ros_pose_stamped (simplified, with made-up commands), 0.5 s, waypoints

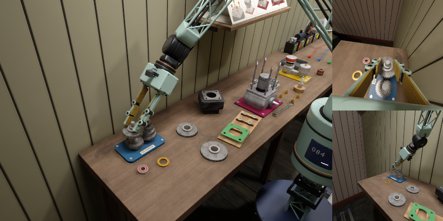R 790 -546 1056, 67 -1 -74, -1 -100 0, 45. Base. Camera 1248 126 1680, -56 -60 -57, -73 68 1
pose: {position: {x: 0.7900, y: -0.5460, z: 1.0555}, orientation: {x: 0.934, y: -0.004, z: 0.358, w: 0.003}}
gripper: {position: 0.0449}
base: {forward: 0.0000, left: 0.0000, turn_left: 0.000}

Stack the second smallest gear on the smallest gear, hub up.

pose: {position: {x: 0.7890, y: -0.5455, z: 1.0151}, orientation: {x: 0.934, y: -0.004, z: 0.358, w: 0.003}}
gripper: {position: 0.0354}
